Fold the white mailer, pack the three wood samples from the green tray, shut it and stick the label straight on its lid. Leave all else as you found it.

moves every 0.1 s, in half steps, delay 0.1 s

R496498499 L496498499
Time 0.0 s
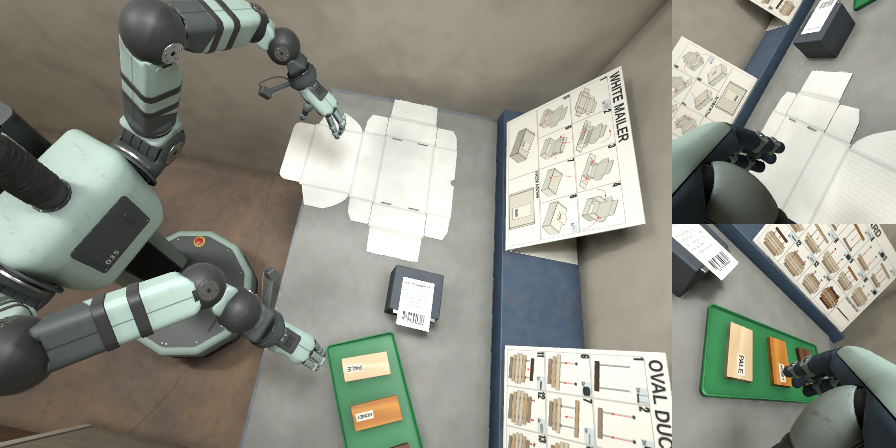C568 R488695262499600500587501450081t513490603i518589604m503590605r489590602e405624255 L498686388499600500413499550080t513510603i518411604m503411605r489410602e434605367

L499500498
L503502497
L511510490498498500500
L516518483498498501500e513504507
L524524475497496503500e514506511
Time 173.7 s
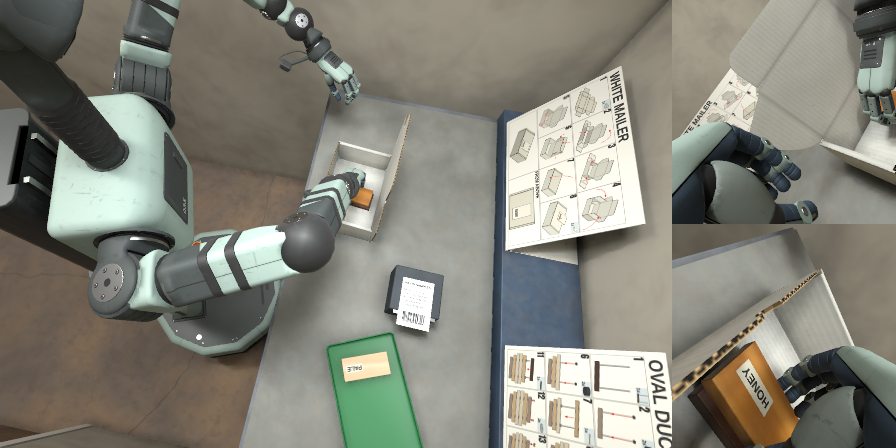C568 R521729365520598494529500596051t513507605i518571605m503570605r490565602e491634293 L513693415525595482424531557018t513476605i518445605m504445605r490444602e428612442

Rt500495500i500507500m500506500r500513500
Rt500499500i500502500r500510499
R496474497m500501500r500503499
R496434497r500499500e490462484
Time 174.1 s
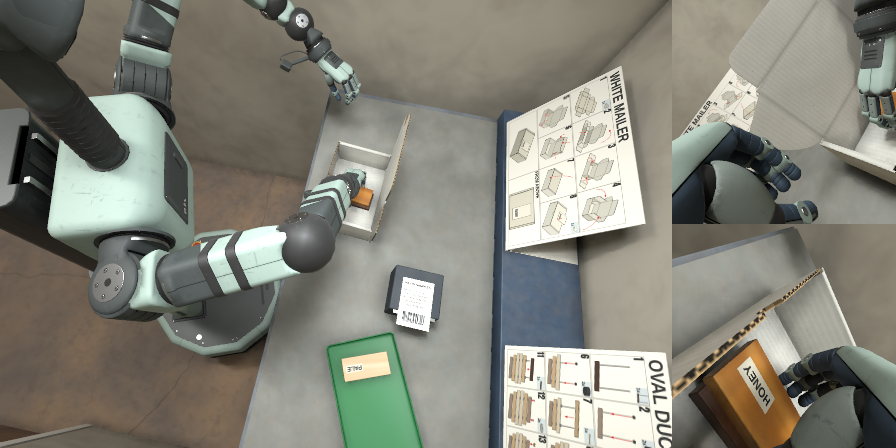C568 R521730365519598494529500596063t513501605i518578605m503577605r490579602e491633293 L513693415525595482424531557018t513476605i518445605m504445605r490444602e428612442

R493406491
R486402474
R475422450500498500500t500499500
R467448426r500501500
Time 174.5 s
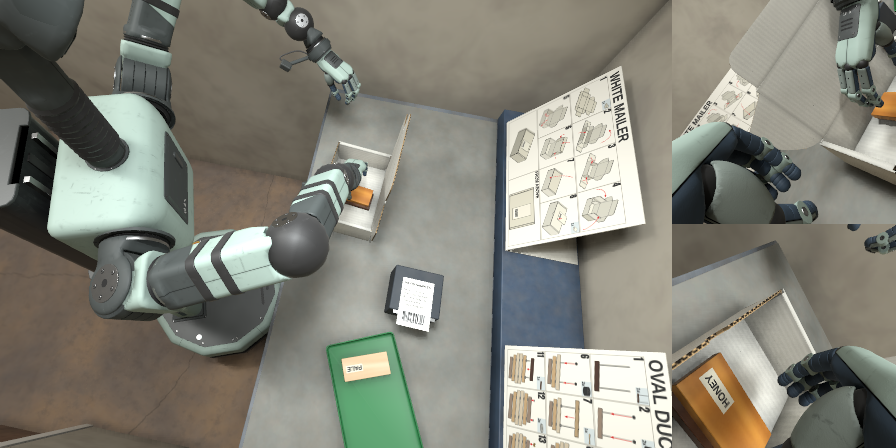C568 R519712362520598494529500596062t513502605i518577605m503577605r490577602e486619284 L513693415525595482424531557018t513476605i518445605m504445605r490444602e428612442

R461474407500496500500t500499500i500501500m500501500
R463490399500494500500
R463498397500494500500t500499500i500501500m500502500r500501500e479496402
R467498396500494500500i500501500e473502397
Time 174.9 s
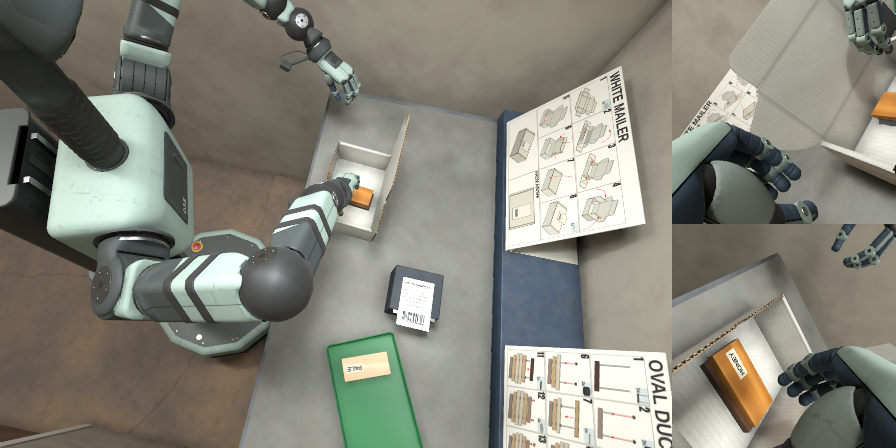C568 R512707343520598495526500597064t513501605i518578605m503578605r490578602e481614265 L513693414525595482424531557018t513476605i518445605m504445605r490444602e429612442

R473498395500492500500t500499500i500501500r500501500e465506396
R478498393498492502500e457512396
R486500393498490502500r500501500e451520399
R492500394500490500500
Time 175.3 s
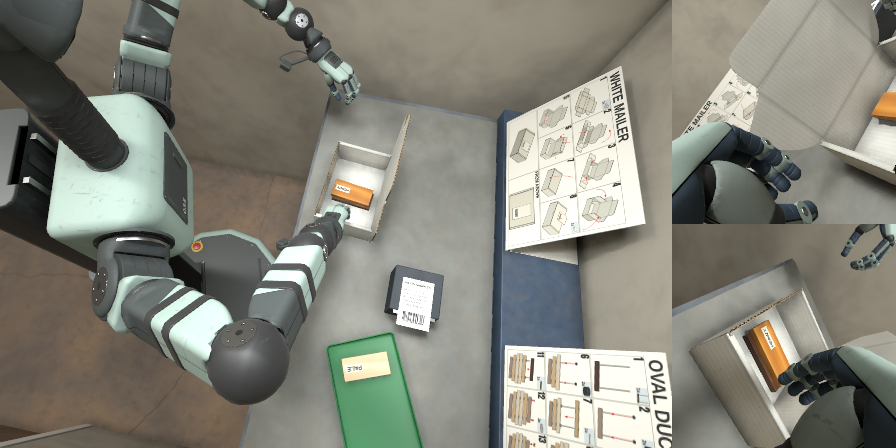C568 R506706321520598496520500598066t513500605i518579605m503579605r490579602e472617243 L513693414525595482424531557018t513476605i518445605m504445605r490444602e428612443

R500500393500488500500
R506500394500486500500
R514502395498486500500
R518504395498486502500
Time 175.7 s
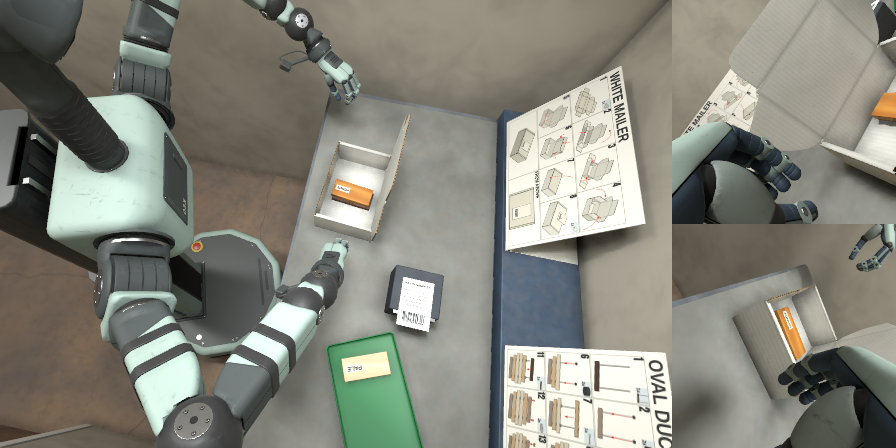C568 R507707299521598499511499599066t513500605i518579605m503579605r490579602e459623226 L513693414525595482424531557018t513476605i518445605m504445605r490444602e429612442

R524506396498486502500
R529508399500486500500
R533510402500486500500
R537512402498486500500e505512497
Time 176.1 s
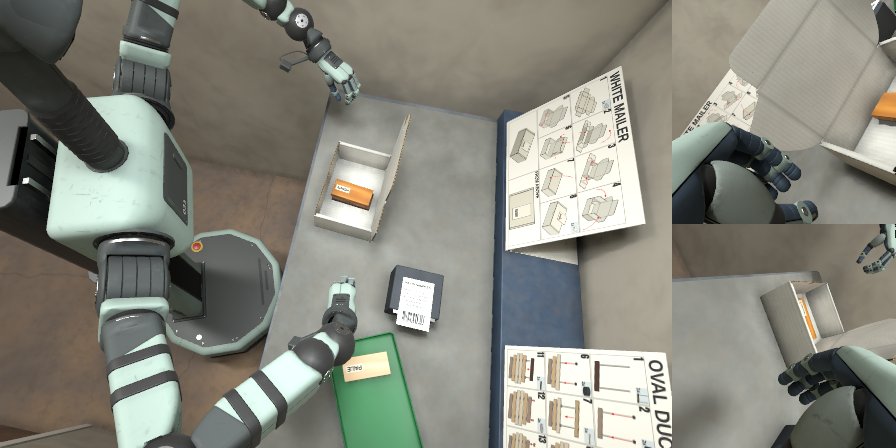C568 R512708278521598501501499600066t513500605i518579605m503579605r490579602e453627220 L513693414525595482424531557018t513476605i518445605m504445605r490444602e429612442

R539512403498484500500
R539514403500484500500
R535528416500488500500
R525556439498492500500
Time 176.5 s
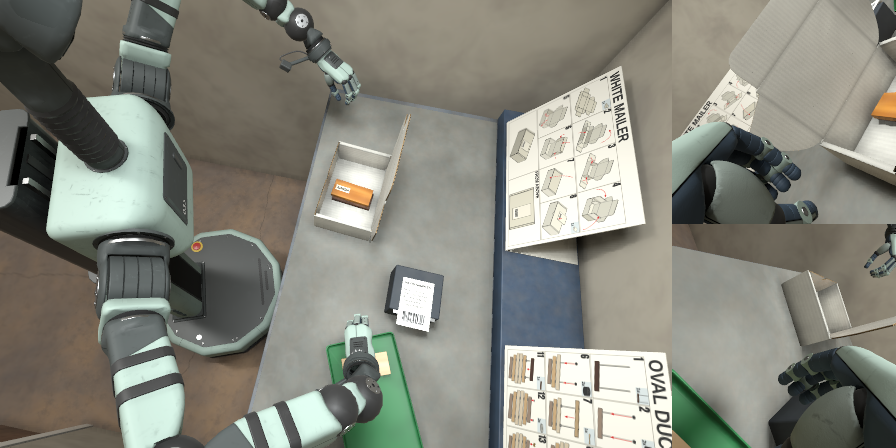C568 R521711258520598503490499599066t513500605i518579605m503579605r490579602e457629221 L513693414525595482424531557018t513476605i518445605m504445605r490444602e429612443

R513560468498494500500
R502534486
R498506498
hold
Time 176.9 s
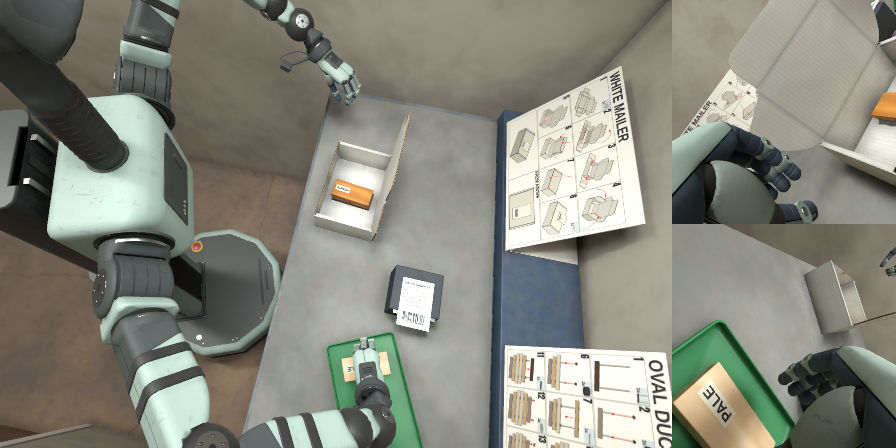C568 R524721251520598503486500599066t513500605i518579605m503579605r490579602e461633223 L513693414525595482424531557018t513476605i518445605m504445605r490444602e429612442

hold
hold
R504520499
R511540496500498500500
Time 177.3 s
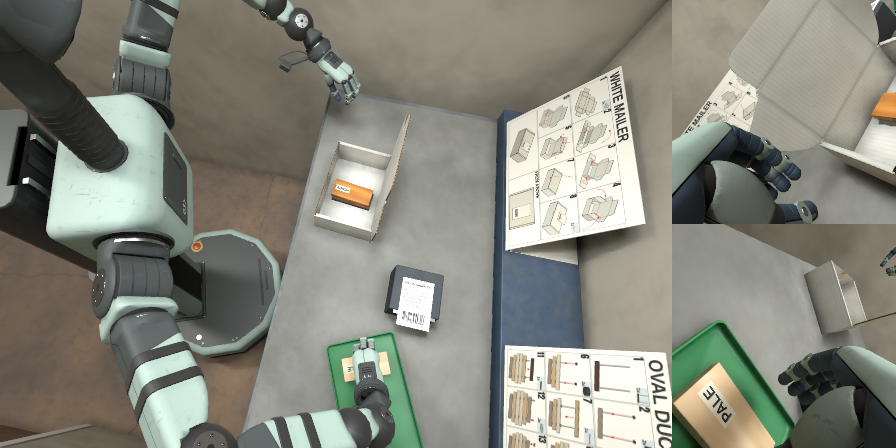C568 R524721252520598503486500599066t513500605i518579605m503579605r490579602e462634223 L513693414525595482424531557018t513476605i518445605m504445605r490444602e429612442

R509548495
R502540498
R498532502
R496524501
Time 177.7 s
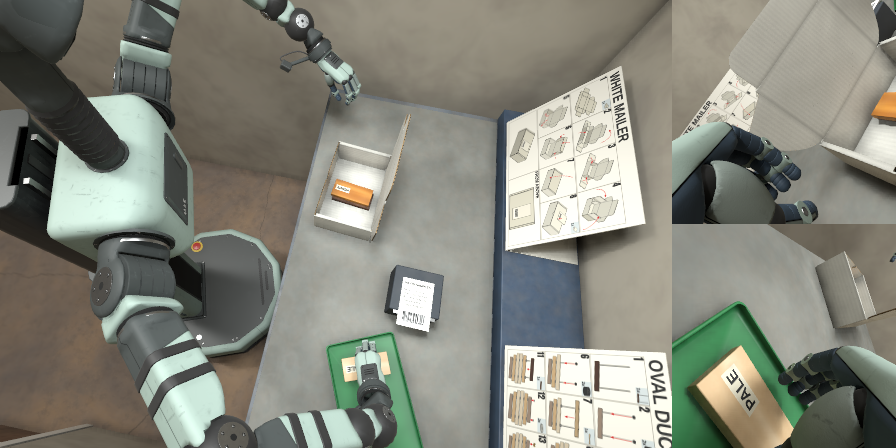C568 R525730251520598503485500599066t513500605i518579605m503579605r490579602e466639224 L513693414525595482424531557018t513476605i518445605m504445605r490444602e429612442

R496514499
R498504500
hold
hold
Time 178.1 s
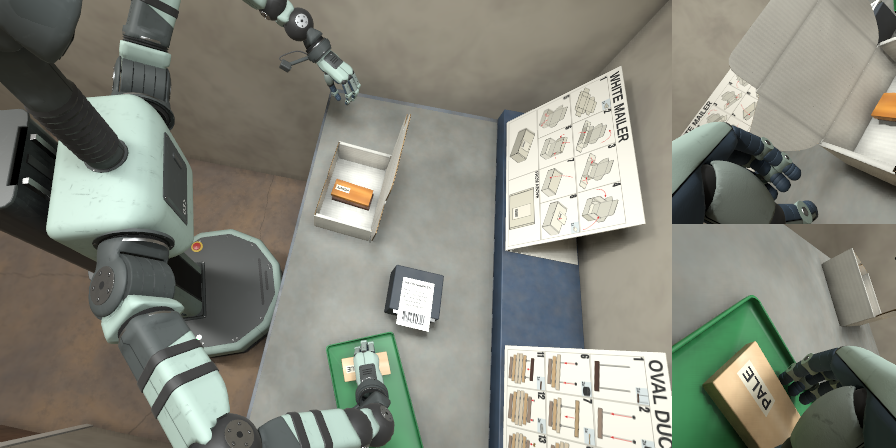C568 R525733251520598504485499599066t513500605i518579605m503579605r490579602e467640225 L513693414525595482424531557018t513476605i518445605m504445605r490444602e429612442

hold
Rt500503500i500497500m500497500r500497500
Rt500507500i500493500m500493500r500493500
Rt500510500i500490500m500490500r500490500
Rt500511500i500487500m500489500r500489500
Rt500510500i500487500m500495500r500493500
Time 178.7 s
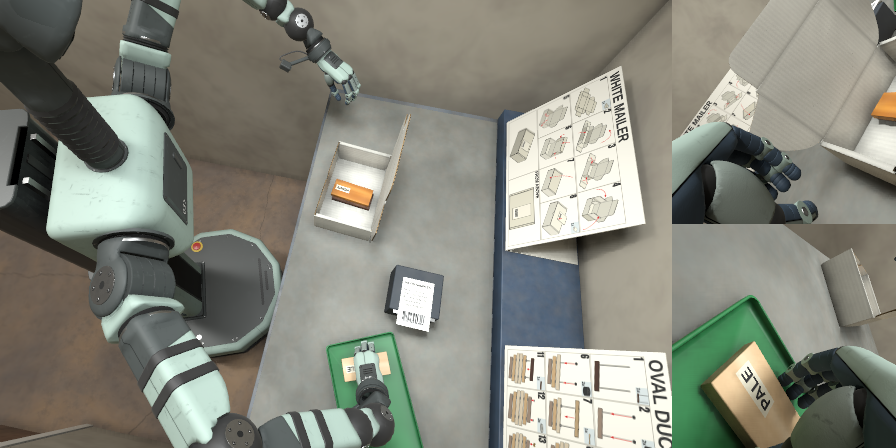C568 R525732251520598504485499599052t513507605i517574605m503571606r490571602e467640225 L513693414525595482424531557018t513476605i518445605m504445605r490444602e429612443

Rt500501500i500499500m500499499
Rt500509499i500498500m500497499
Rt500518498i500494500m500495499r500498500
R496498497t501520497i500492500m500494499
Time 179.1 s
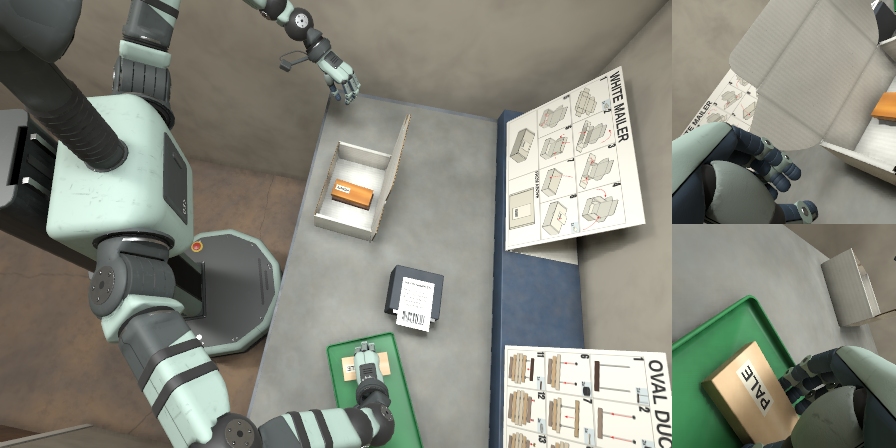C568 R525732251520598504485499599047t513510605i517570605m503569605r490567602e467640225 L513693414525595482424531557018t513476605i518445605m504445605r490444602e429612443

R496490497t500521496i500489499m501491498r500497499
R498468500m501490498
R498438502i500488498
R498436502i500488499
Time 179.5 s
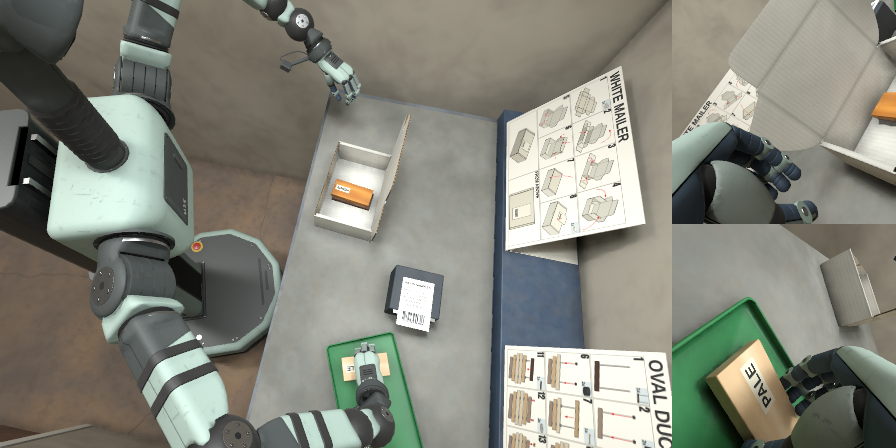C568 R525728251520598503485500599046t513511604i517570605m503569605r490565602e465636224 L513693414525595482424531557018t513476605i518445605m504445605r490444602e429612442

R496462501
hold
hold
hold
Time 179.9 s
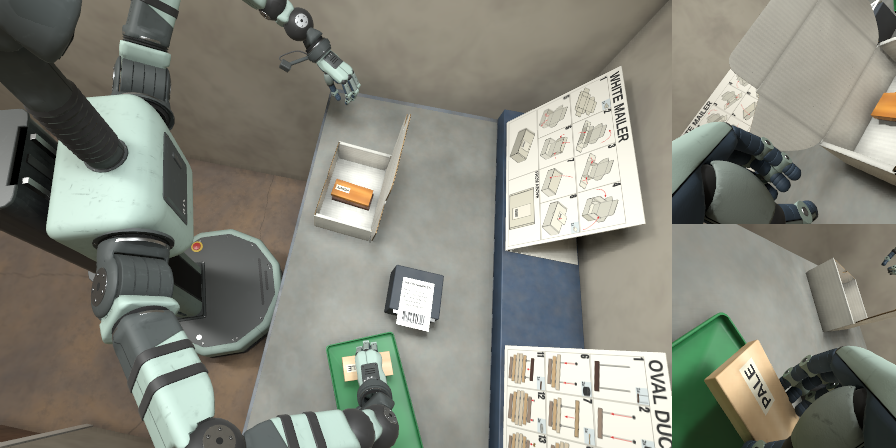C568 R525722251520598503486500599046t513511604i518569605m503569605r490565601e463633224 L513693414525595482424531557018t513476605i518445605m504445605r490444602e429612442

hold
R493458509e485488494
R487424522500504500500e469468491
R472428550500508498500
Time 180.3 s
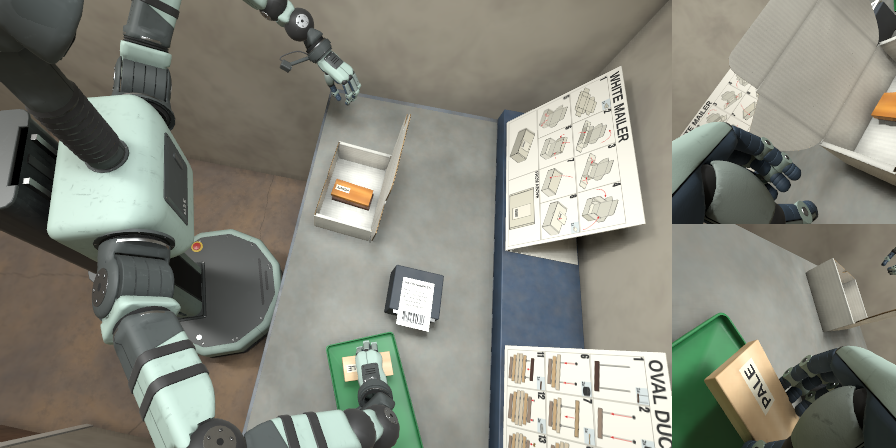C568 R525717252520598503486500599046t513511604i518569605m503569605r490565601e460630223 L513693414525595482424531557018t513476605i518445605m504445605r490444602e429612442

R458458575500512500500
R454478590500514502500
R453484594500514500500
R453488594500514500500
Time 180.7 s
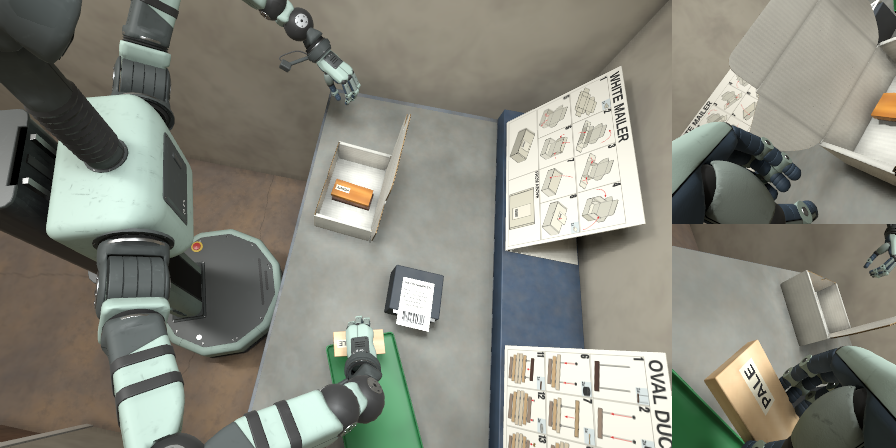C568 R517709268520598501495500600046t513511604i518569605m503569605r490565601e453627220 L513693414525595482424531557018t513476605i518445605m504445605r490444602e429612443

R455486594500514500500e500498500
R461488597500514500500
R465492598502514500500
R473494601502514500500
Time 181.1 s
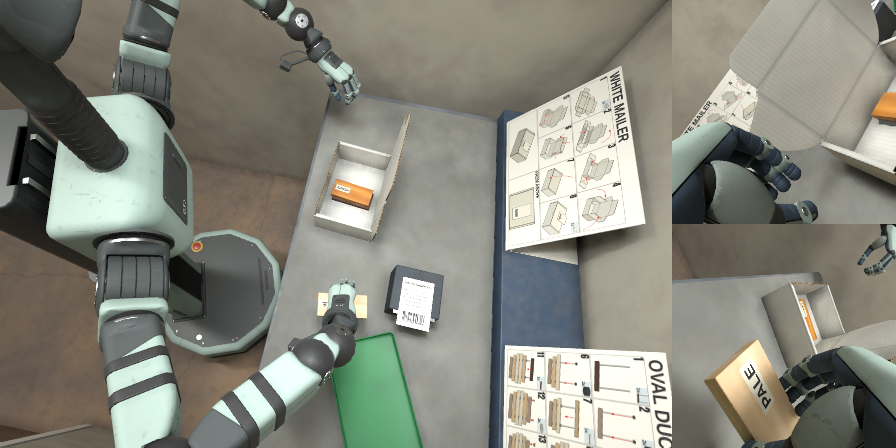C568 R509706287520598498505501600046t513511604i518569605m503569605r490565601e456625222 L513693414525595482424531557018t513476605i518445605m504445605r490444602e429612443

R480496602502514500500
R488498603500514500500
R492498604500514498500
R498498605502512498500
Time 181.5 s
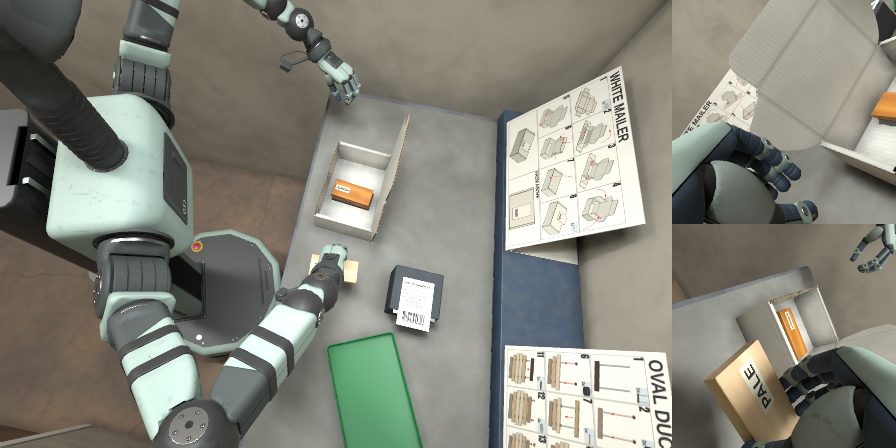C568 R506706309520598496515501599046t513511604i518569605m503569605r490565601e468617237 L513693414525595482423531557018t513476605i518445605m504445605r490444602e429612442

R505500602502510500500
R515500601502510500500
R519500602500508500500e545496602
R525500601500506498500
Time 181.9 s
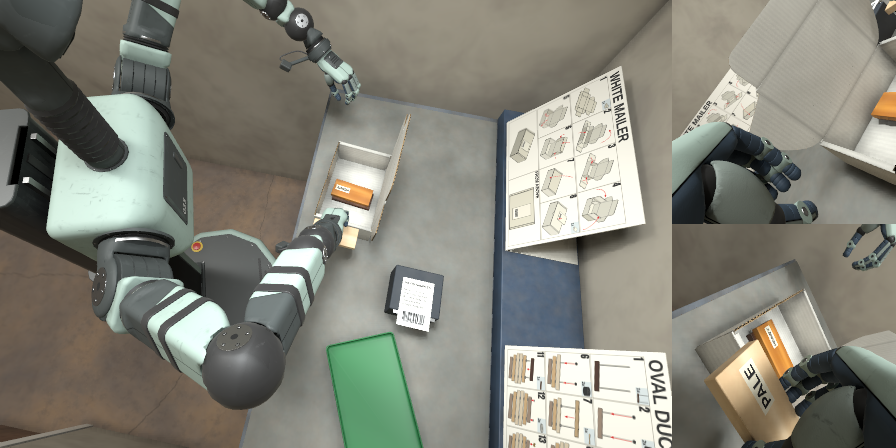C568 R508706330520598495523500597046t513511604i518569605m503569605r490565601e479614258 L513693414525595482424531557018t513476605i518445605m504445605r490444602e429612442

R528500597502506498500
R532500596502506498500
R533504592500506500500
R533522586500504500500
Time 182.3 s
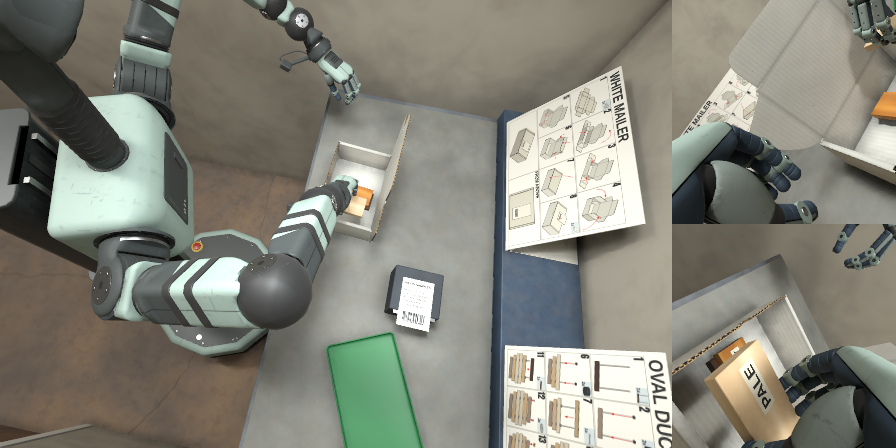C568 R515707351520598494527500596046t513511604i518569605m503569605r490565601e484616278 L513693415525595482424531557018t513476605i518445605m504445605r490444602e428612442

R534544572
R523570546
R511584518
R502566502
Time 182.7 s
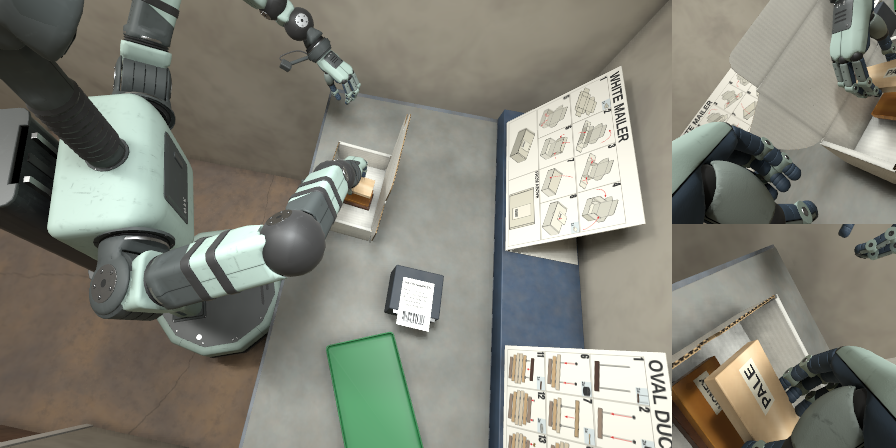C568 R520718365519598494528501596046t513511604i518569605m503569605r490565601e489627291 L513694415525595482424531556018t513476605i518445605m504445605r490444602e428612442

R500534498t499520496i500489499r501499501e514536504
R499516496e508520499
R497514495
R498508498
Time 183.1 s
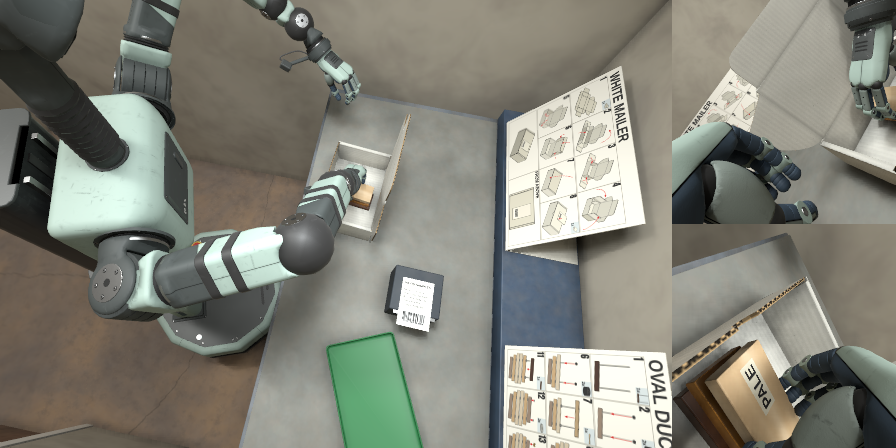C568 R521726365520598494529500596046t512511604i518569605m504569605r490565602e491632292 L513693414525595482424531557018t513476605i518445605m504445605r490444602e428612442

R498504498t500516498i500492499m500493499
Rt500505500i500497500m500498500
Rt500499500i500501500m500501500r500501500
hold
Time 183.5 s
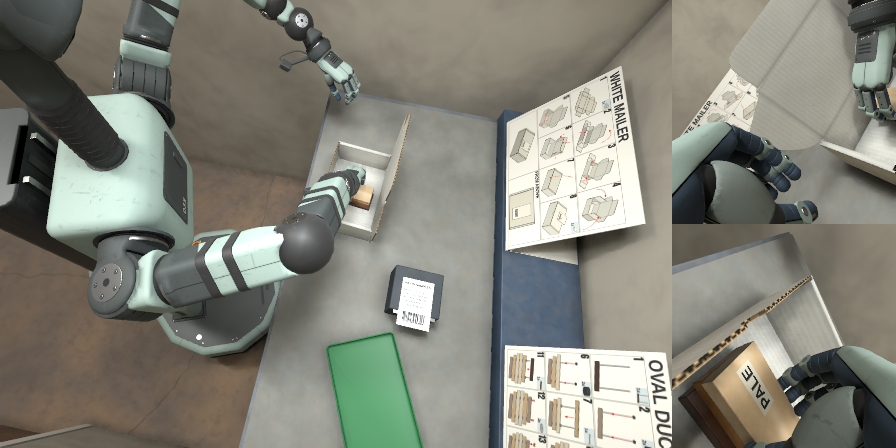C568 R521726365520598494528500596047t512509604i518569605m504570606r490565602e491632292 L513693415525595482424531557018t513476605i518445605m504445605r490444602e429612442

Ri500501500m500501500r500502500
Rt500499500i500501500m500501500r500502500
Rt500497500i500503500m500503500r500505501
Rt500493500i500507500m500506500r500510500
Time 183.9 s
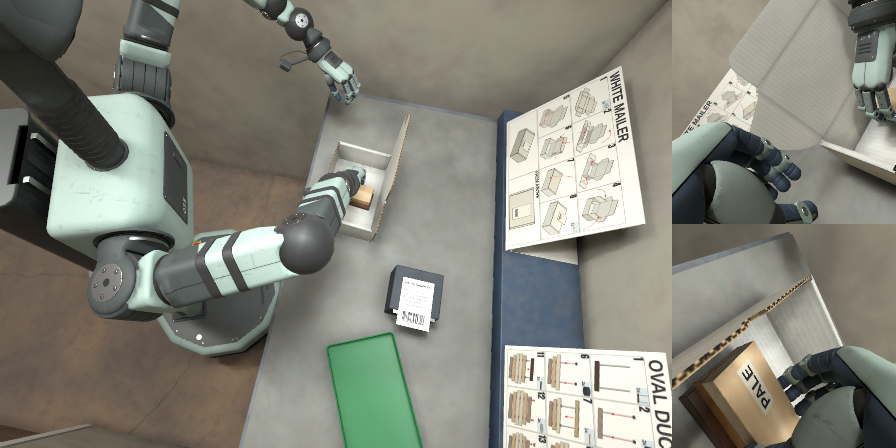C568 R521726365520598494528500596052t512508604i518572605m504572606r490567602e491632292 L513693415525595482424531557018t513476605i518445605m504445605r490444602e429612442

Rm500506500r500512500
Rr500512499
R498492498i499500500m500501500r500504500
R498460498m500499500r500499500
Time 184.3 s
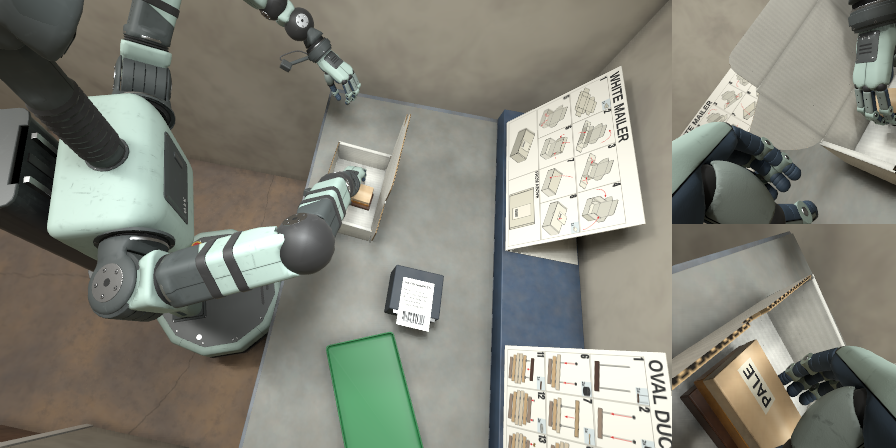C568 R521726365519598494528500596063t512502604i518578606m504578606r490580602e491632292 L513693415525595482424531557018t513476605i518445605m504445605r490444602e429612442

R497424495
R487410480500502500500i500499500
R478420460502504500500t501502500m500499500r499498500
R471444441508512503500t501505500i500496500m500496500r499495500
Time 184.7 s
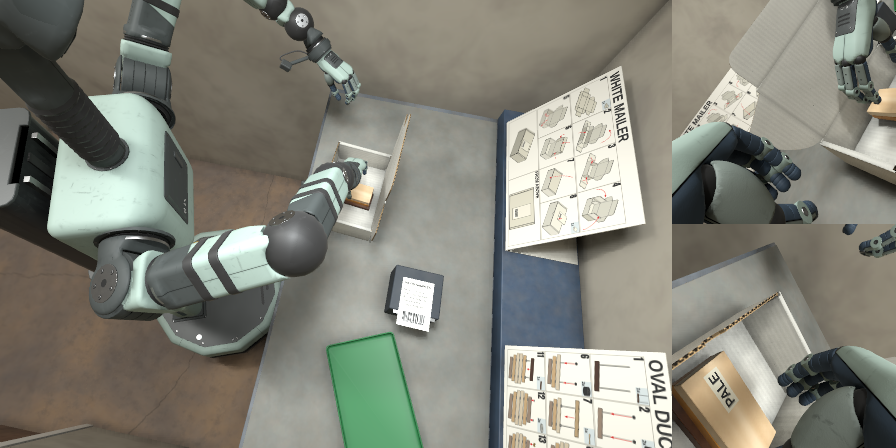C568 R519711361520598494530500596062t512502604i517577606m504577606r490577602e486620286 L513693415525595482424531557018t513476605i518445605m504445605r490444602e428612442

R466468430514520504500t500506500m500495500r500494500e488480419
R468486430517526507500t500505500i500496500m500495500r500494500
R471492435517528507500t500505500i500495500m500495500r500495500
R473494439517530507500t500505500i500492500m500495500r500495500
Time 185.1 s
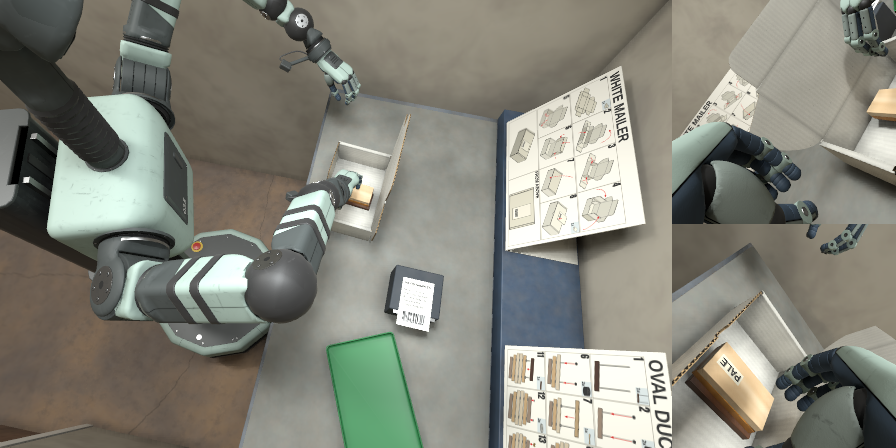C568 R512706348515599502546491589050t513508604i517571606m504571606r489570602e484617269 L513693414525595482424531557018t513476605i518445605m504445605r490444602e428612442

R471496441517530507500t500506500i500495500m500494499r500495500
R471498441517528507500t500508500i500495500m500494499r500495500
R472498443517526507500t500504500i500495500m500495500r500495500
R481498463511518506500t500503500i500495500m500495500r500495500
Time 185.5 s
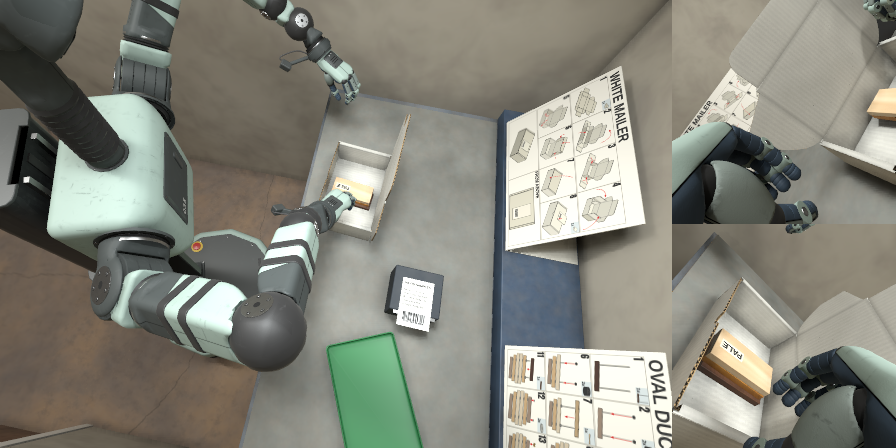C568 R506706336512599512563483576036t513516604i517564606m504563605r489564602e480618256 L513693415525595482424531557018t513476605i518445605m504445605r490444602e428612443

Rt500503500i500495500
R498500498500500500500t500505499i500497499m500499499
R500500500t499500500i500499500m500499500
Rt500499500i500499500m499500500
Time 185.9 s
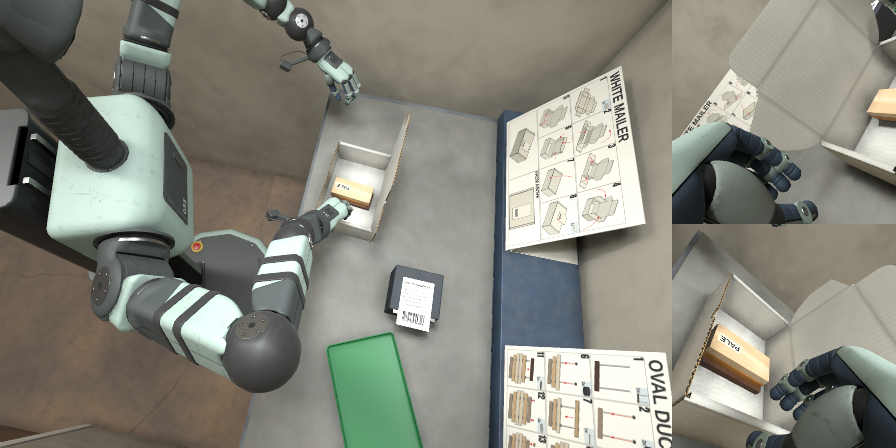C568 R506706335512598513566482573028t513519604i517560605m504561605r489560602e480618254 L513693415525595482424531556018t513476605i518445605m504445605r490444602e429612442

Rt501506499i500495499m500498500
Rt500501500i501500500m500499500
Rt500503500i500499500
R499500496t500498501i500503501
hold
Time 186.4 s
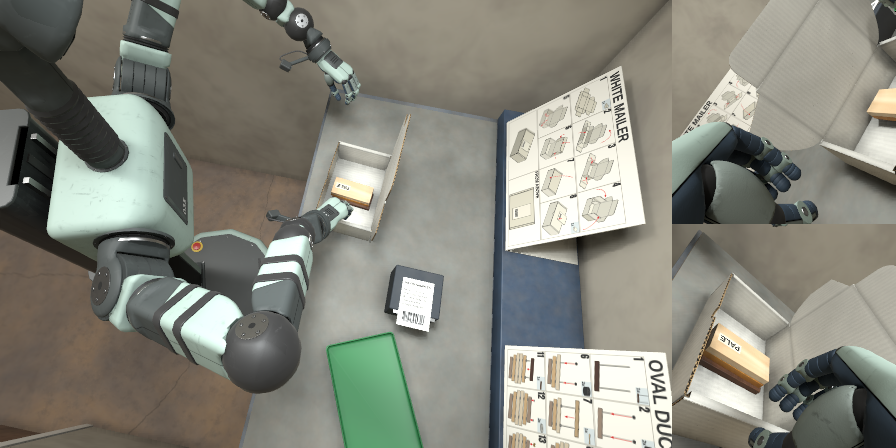C568 R506706334512598513566482573025t513521604i518558605m503559605r489560602e480618254 L513693414525595482424531557018t513476605i518445605m504445605r490444602e429612442

hold
Rt500499500
hold
B498501498
B493507492
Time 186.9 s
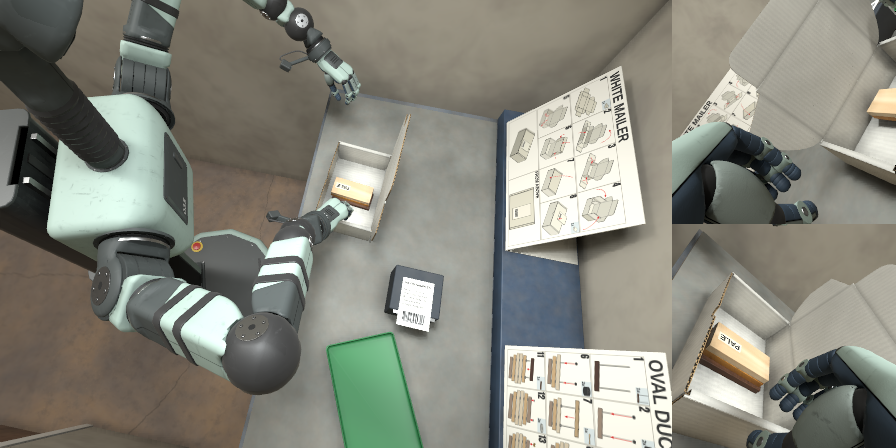C568 R506706334512598513566482573028t513519605i517560606m503559605r489560602e479618253 L513693414525595482424531557018t513476605i518445605m504445605r490444602e428612442

R496498497 B484515483
B476523473
B468531464
B461538456
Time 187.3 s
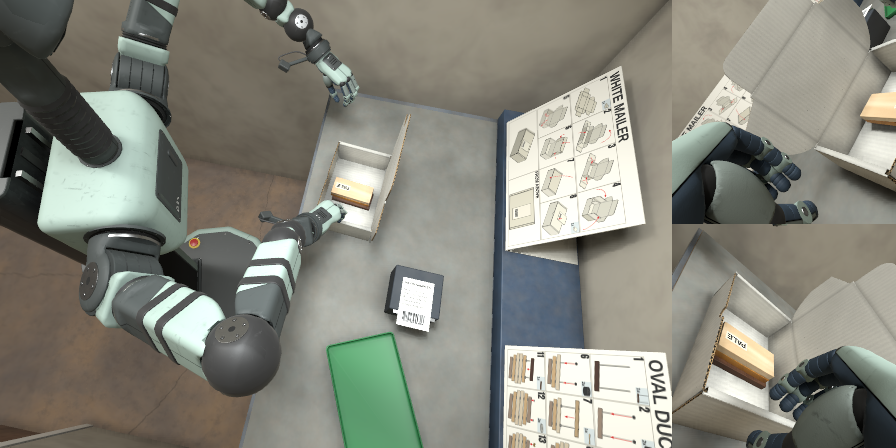C568 R498706333512598513570482569028t513519605i517560606m503559605r489560602e463618255 L510693413524595481427531561018t513476605i518445605m504445605r490444602e426612447

B456543450
B453546446
B452547445
B452547445
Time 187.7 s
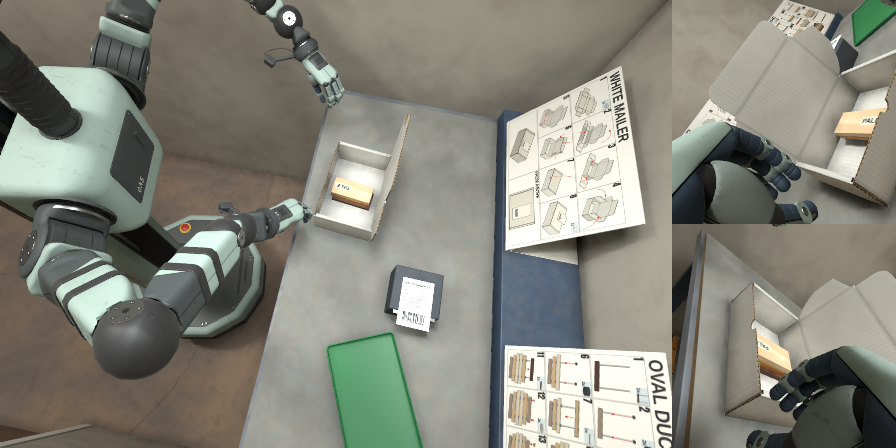C568 R476706334514598511579482559028t513519605i517560606m503559605r489560602e430618262 L499693412521595477437531571018t513476605i518445605m504445605r490444602e422612458

B454546447
B457543450
B462538456
B468531463
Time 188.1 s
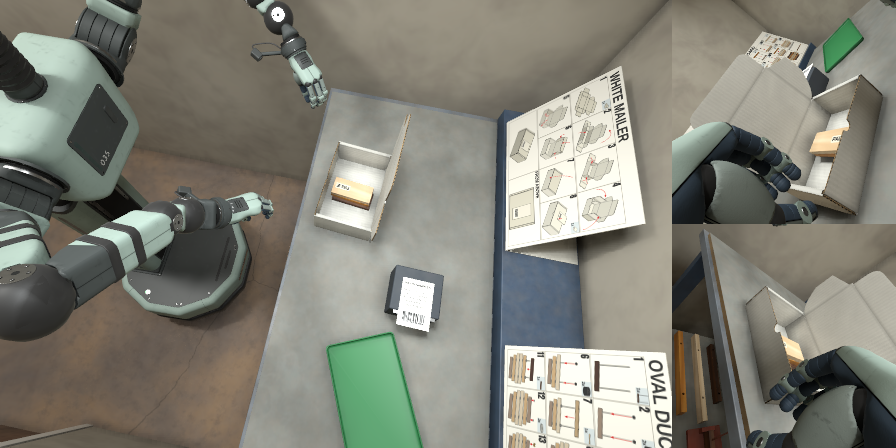C568 R455706339516598508587482546028t513519605i517560606m503559605r489560602e400618273 L490693412517595474448531580018t513476605i518445605m504445605r490444602e421612468

B475523472
B483515482
B492507492
hold
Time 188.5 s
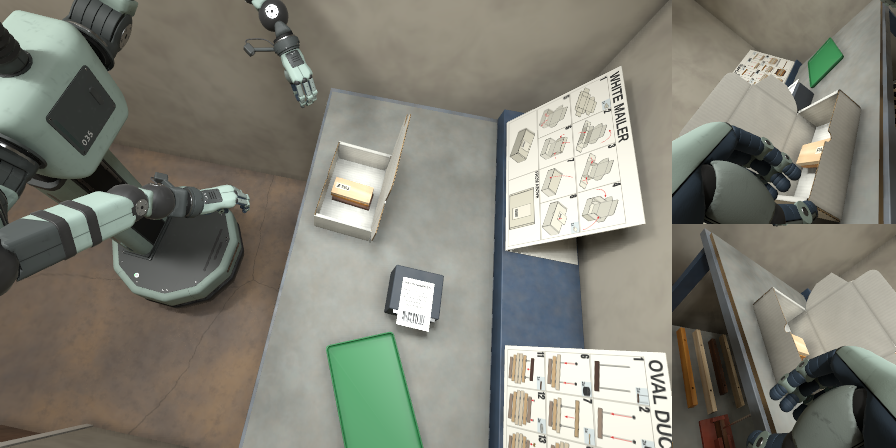C568 R445706342516598507590482540028t513519605i517560606m503559605r489560602e387619279 L485693413515595473454531583018t513476605i518445605m504445605r490444602e420612472

hold
hold
hold
hold
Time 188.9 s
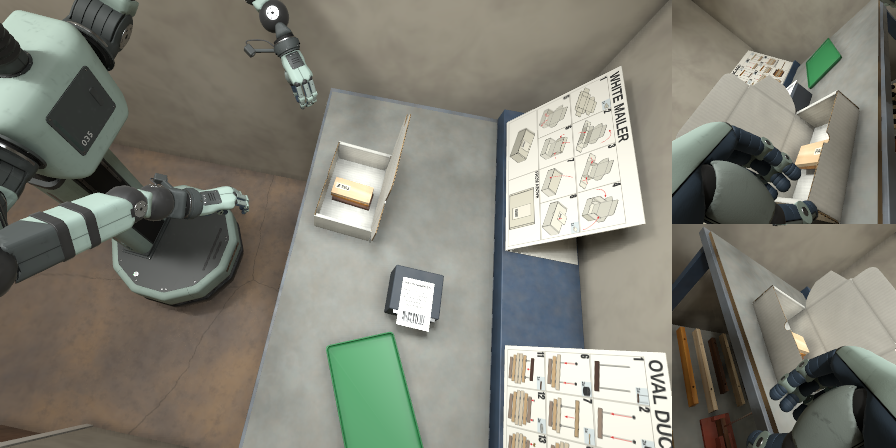C568 R446706341516598507590482540028t513519605i517560606m503559605r489560602e388618279 L485694412515595473454531583018t513476605i518445605m504445605r490444602e420612473

hold
hold
hold
R538502493500492500500 L526472480494494500500t500501500i500499500m500499500r499499500
